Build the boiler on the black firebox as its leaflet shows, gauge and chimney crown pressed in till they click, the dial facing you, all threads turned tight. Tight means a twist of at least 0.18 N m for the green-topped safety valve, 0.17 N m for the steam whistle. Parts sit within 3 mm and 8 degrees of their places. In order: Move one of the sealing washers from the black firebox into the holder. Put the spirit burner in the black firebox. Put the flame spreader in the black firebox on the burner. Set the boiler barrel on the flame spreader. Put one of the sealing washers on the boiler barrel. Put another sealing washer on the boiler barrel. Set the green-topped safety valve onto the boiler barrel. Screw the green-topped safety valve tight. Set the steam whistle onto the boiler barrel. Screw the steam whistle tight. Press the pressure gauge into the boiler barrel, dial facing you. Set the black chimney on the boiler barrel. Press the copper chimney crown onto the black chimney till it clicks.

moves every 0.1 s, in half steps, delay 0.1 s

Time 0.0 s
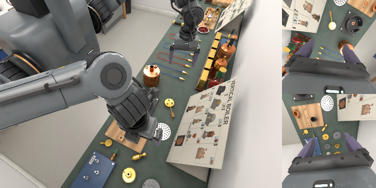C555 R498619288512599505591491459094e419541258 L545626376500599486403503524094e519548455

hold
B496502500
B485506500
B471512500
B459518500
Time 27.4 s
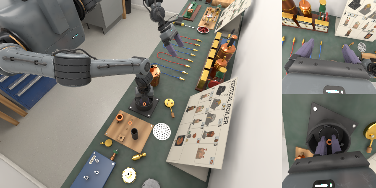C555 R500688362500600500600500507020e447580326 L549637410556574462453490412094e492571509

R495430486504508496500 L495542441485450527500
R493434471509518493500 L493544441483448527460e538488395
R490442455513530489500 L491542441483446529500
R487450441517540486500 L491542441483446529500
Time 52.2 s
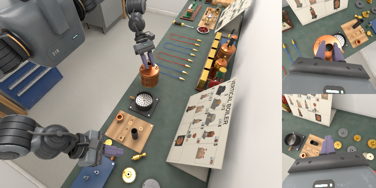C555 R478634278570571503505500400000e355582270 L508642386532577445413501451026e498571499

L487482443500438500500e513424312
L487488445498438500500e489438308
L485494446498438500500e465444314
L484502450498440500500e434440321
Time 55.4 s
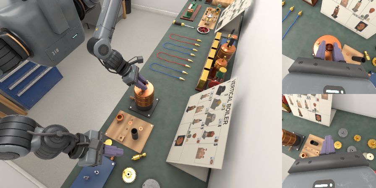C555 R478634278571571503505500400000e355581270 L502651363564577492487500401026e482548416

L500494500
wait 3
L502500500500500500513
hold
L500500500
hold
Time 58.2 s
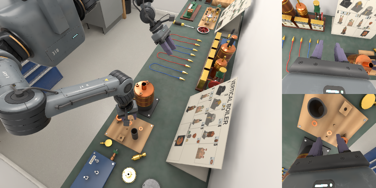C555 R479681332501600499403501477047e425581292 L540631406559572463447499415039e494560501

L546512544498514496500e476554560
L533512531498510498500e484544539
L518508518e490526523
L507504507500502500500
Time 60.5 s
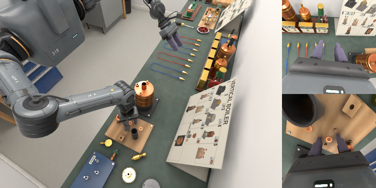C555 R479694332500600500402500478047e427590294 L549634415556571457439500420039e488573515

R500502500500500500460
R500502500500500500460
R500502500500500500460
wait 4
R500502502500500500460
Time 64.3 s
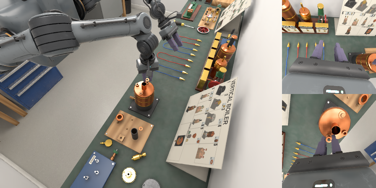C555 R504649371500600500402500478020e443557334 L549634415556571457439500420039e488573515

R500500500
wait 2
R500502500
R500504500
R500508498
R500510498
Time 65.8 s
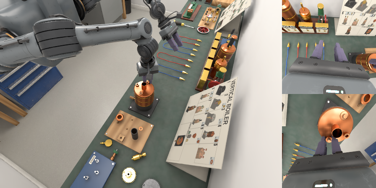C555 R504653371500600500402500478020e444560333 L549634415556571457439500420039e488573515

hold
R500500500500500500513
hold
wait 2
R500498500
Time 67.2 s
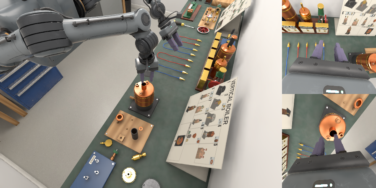C555 R503642364500600500401500483033e439553329 L549634415556571457439500421039e488572515

R483512424500516500500
R483522424500518500500
R484534430500518502500
R486542434500516502500
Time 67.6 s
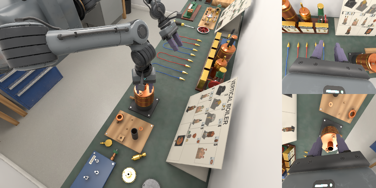C555 R499644348500600500400500496047e434554316 L549634415556571457439500421039e488572515

R487550441500516500500
R489556445500516500500e489528465
R488564451500516500500e493530471
R492568459500518500500
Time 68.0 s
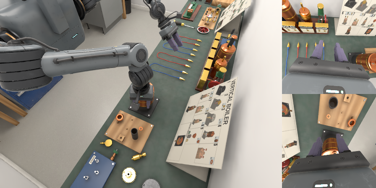C555 R496655334500600500400500509047e432560307 L549634415556571457439500421039e488572515

R493570465500518500500
R495572469500516498500
R494572477498514500500
R495564486500514500500
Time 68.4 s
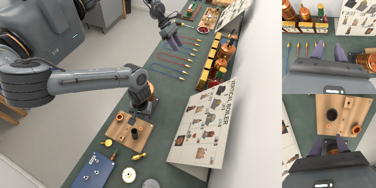C555 R495671326500600501402500522047e431569302 L549634415556571457439500420039e488572515

R499546492500510498500
R499528492500506500500
R500514496
R500504500
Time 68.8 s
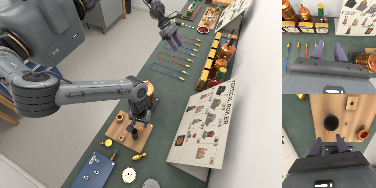C555 R494682324500600500404500529047e432577301 L549634415556571457439500420039e488572515

hold
hold
R500508500
R500520498
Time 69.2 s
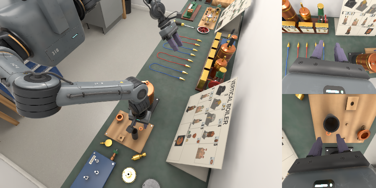C555 R494682324500600500404499530047e432577301 L549634415556571457439500420039e488572515

R500536498
R500544498e508524505
R500542500e507518507
R500534502
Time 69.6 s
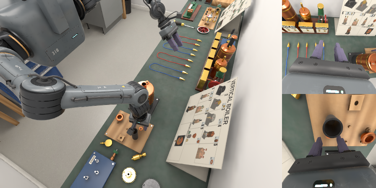C555 R494689323499600500404499530047e434581302 L549634415556571457439500420039e489572515

R500522500
R502510498
hold
R500502500
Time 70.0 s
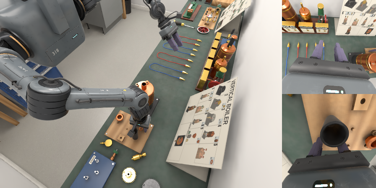C555 R494694323499600500404499530047e435584303 L549634415556571457439500420039e488573515

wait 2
R500502500500500500460
R500502500500500500460
R500502500500500500460
R500502500500500500460
R500502502500500500473
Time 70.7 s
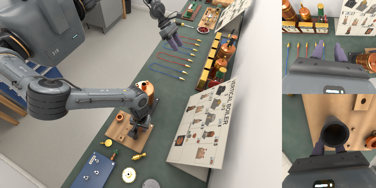C555 R494694323500600500404500530027e435584303 L549634415556571457439500420039e488573515

hold
hold
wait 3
R500494500
R500484502
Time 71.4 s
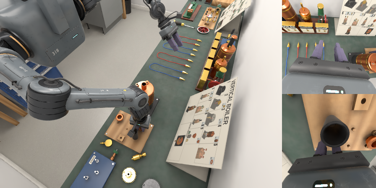C555 R494694323500600500404500530020e435584303 L549634415556571457439500420039e488573515

R500462502
R500444502
R501426506
R501416514
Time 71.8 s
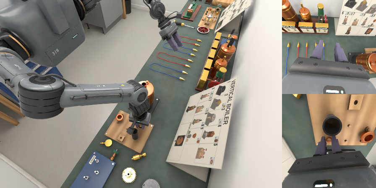C555 R494685324500600500404500530021e433579302 L549634415556571457439500421039e488573515

R502410522e489442505
R501410528e491444509
R501412536e493448513
R502416544e496452520
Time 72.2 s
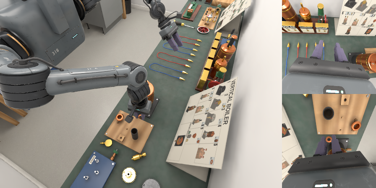C555 R494665329500600500405500530021e431568302 L549634415556571457439500420039e488573515

R503424556e503458528
R504436567500500500500e509466533
R503454573e513476535
R501472572e517486536
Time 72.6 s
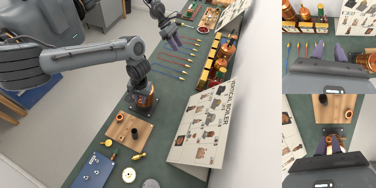C555 R495649342500600500405500530021e431558308 L549634415556571457439500420039e488573515

R500492560
R502506542
R502512522
R501508508
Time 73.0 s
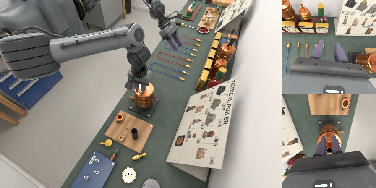C555 R495648354500600500405500530020e435557315 L549634415556571457439500420039e489573515

R500506500
hold
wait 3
R500502498
R500506498
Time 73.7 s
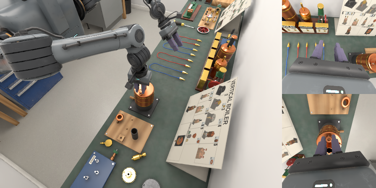C555 R495649354500600500405500530020e436558315 L549634415556571457439500420039e488573515

R500508500
R500510500
R500510500
R500510500
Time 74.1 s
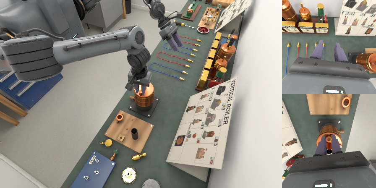C555 R495650354500600500405500530020e436559315 L549634415556571457439500420039e488573515

R500510500
R500510500
R500508500
R500506500
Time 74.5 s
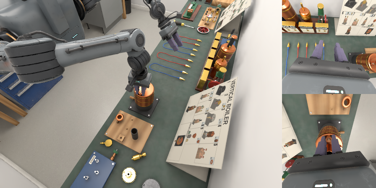C555 R495653354500600500404500530020e436560315 L549634415556571457439500420039e488573515

hold
hold
hold
R498500500500500500513
hold
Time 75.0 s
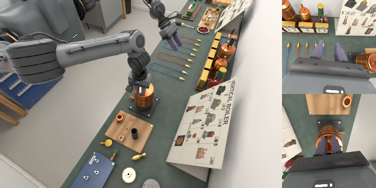C555 R495653354500600500404500530020e437561314 L549634415556571457439500420039e488573515

hold
R500500500
hold
hold
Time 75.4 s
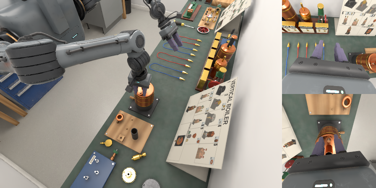C555 R495653354500600500405500530033e436561314 L549634415556571457439500420039e488573515

R500494500
R500486500
R498476496
R495466489502500500500
R488472477504502498512
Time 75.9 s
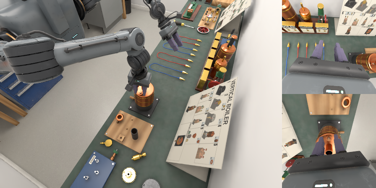C555 R495651354500600500405500530033e436559314 L549634415556571457439500420039e488573515

R478492460506504497500
R467514443508504497500e454506434
R462532430510506497500e445516425
R459540424511506495500e437526420
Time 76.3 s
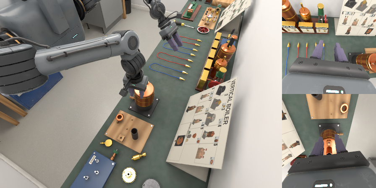C555 R490648345502600505405501532045e428558304 L549634415556571457439500421039e488573515

R457542422512506495500e433530424
R459542422512506495500
R459542424512506495500
R457542424512506495500
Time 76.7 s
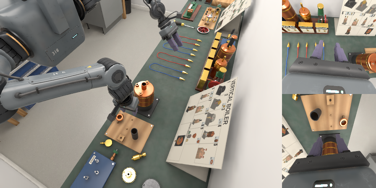C555 R481657328507599513407501536045e414565287 L549634415556571457439500421039e488573515

R457542422511508495500
R459540422511508495500
R459540424511506495500e431528468
R457542422510506497500e436524474
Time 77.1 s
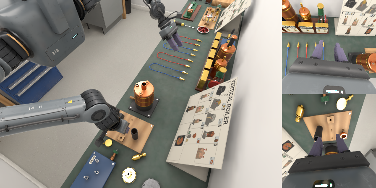C555 R472667311511597522409501541045e397573276 L549634415556571457439500421039e488573515

R459540424512506495500e442526481
R461538426512506495500e443528483
R464536430511506495500e447538485
R471530445506504497500e461538490
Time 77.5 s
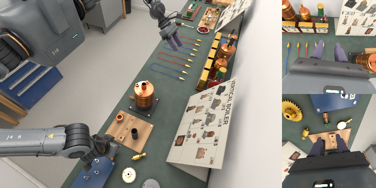C555 R463676294516594530411500546045e383579271 L549634415556571457439500421039e488572515

R479522462504502498500e476520494
R490510479502502498500
hold
hold
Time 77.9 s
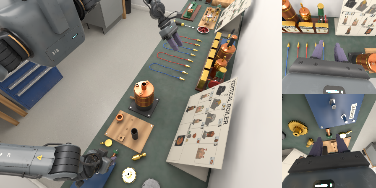C555 R458680285519592534412500548045e377584269 L549634415556571457439500420039e488573515

R500500500
hold
R500506500
R502514504502500500500
R503526508
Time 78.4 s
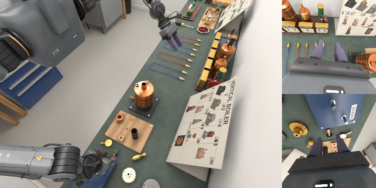C555 R458681285519592533412500548045e377584269 L549634415556571457439500420039e488573515

R507538511
R507540511
R505536511
R505526507
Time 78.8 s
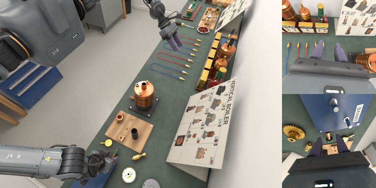C555 R459688287518592534412500548045e380587270 L549634415556571457439500420039e488573515

R504516504
R502508502
hold
hold
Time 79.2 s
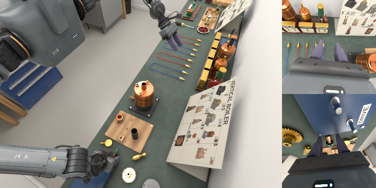C555 R460692288518592534412500548045e382589270 L549634415556571457439500420039e488573515

R500500500500500500460
R500500500500500500460
R500500500500500500460
hold
R500500500500500500464
hold
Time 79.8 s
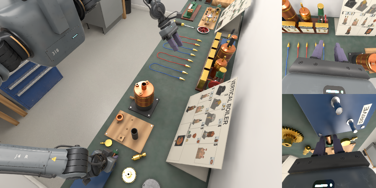C555 R460693288519592534412500548021e382590270 L549634415556571457439500420039e488573515

hold
hold
R500490500 L491498487498502504500
R500480502 L479496470493504507504
R507462507502500496500 L461494446489508513500
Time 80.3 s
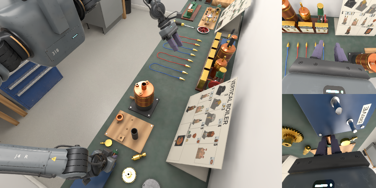C555 R460692288518592534412500548018e382589270 L549634414555571456439499421039e489572515

R515448515503498492500 L444494427486510519500
R524438528503496488500 L435490416484510523500e522482462
R533434539506494482500 L432488411482512522500e520480462
R536432547508494481500 L432486409482514522500
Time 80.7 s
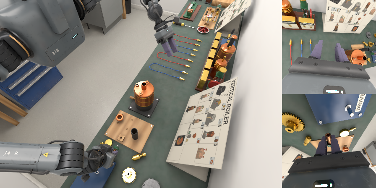C555 R463681292523591536412504547018e378586269 L538632399543572446435483426043e492570509

R536432549508494481500e488484501 L430488409482512524500
R538432548508494479500 L430486409482512524500
R538432548508494479500 L432486411482512524500
R538432548508494479500 L432486411482512524500e522502452
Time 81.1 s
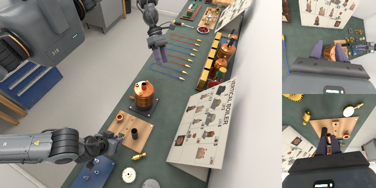C555 R471666302535584542411515543018e375583269 L522629379524570433434461436043e497568499

R538430548508492479500 L430486409480514522500e521502448
R538430548508492479500 L430484409480514522500
R538432548508494479500 L434484414482512524500
R538432550508494479500 L435484418482512522500
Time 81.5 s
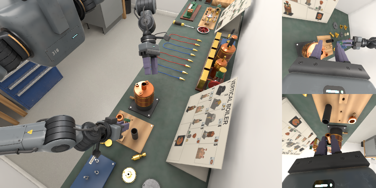C555 R479651313545575549412527539018e374582269 L507626358505562422437441449043e502569487

R536432547508494481500 L443486424484510519500
R532434545508494481500e510488503 L455490444489508515500e510512457
R530440541506494482500 L473494465491504509500e505504472
R523456532505496486500 L487496485496502504500e503504490
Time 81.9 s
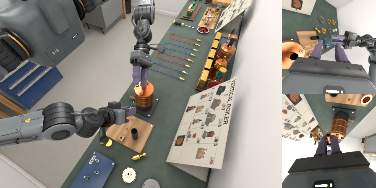C555 R487636323553565555415538537018e376580270 L494623342490553416444427461043e506573475

R514474519505498490500
R507488509
R502496502
hold
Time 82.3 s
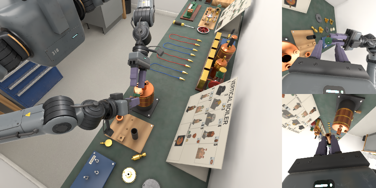C555 R491629328556559558418543536018e377579270 L493622340488551415444426463043e506573474

hold
hold
hold
L502500500
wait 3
L499506492500500502500
L498512482
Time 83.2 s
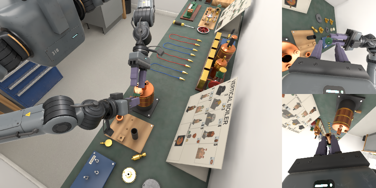C555 R491629328556559558418543536018e377579270 L493623340488551415444426463043e506573474

L497520470
L495522463498502500500
L495518471
L495510484
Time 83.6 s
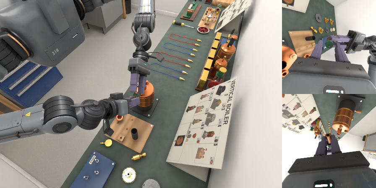C555 R491629328556559558418543536018e377579270 L492626334487550415445425464043e507576468

L499504492
hold
hold
hold
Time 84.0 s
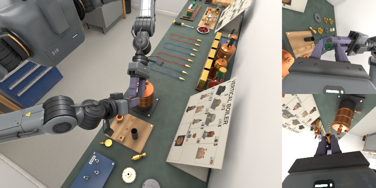C555 R491629328556559558418543536018e377579270 L492628332487550414445425464043e508577465

L502500502500500500460
L502500500500500500460
L500500500500500500460
hold
L500500500500500500467
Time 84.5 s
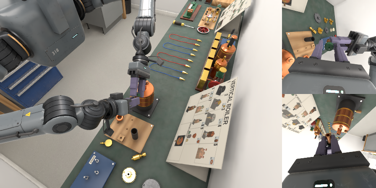C555 R491629328556559558418543536018e377579270 L492628332487550414445425464033e508577465

hold
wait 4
R500500500500500500515
hold
hold
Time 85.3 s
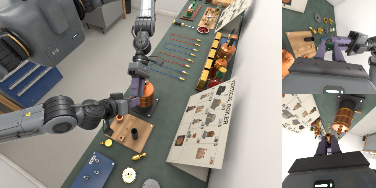C555 R491629328557559558418543536018e377579270 L492628332487550414445425464027e508577465

hold
hold
hold
R496496496
R491492491
